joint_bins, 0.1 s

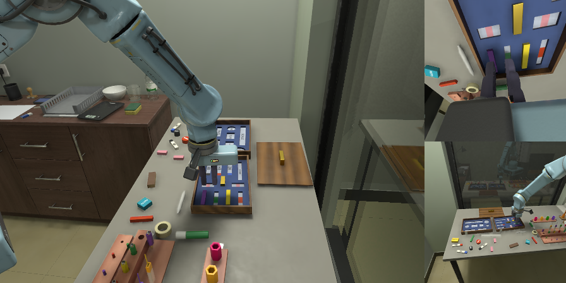R joints 27 53 10 93 -25 40 -65, 584 -198 59, 0 0 -100, 72 -70 1, 14. Torso joints 506. Camera 241 -637 486, 56 66 -50, 74 -67 -6

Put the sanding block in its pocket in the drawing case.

122 124 128 140 128 120 134 93 128
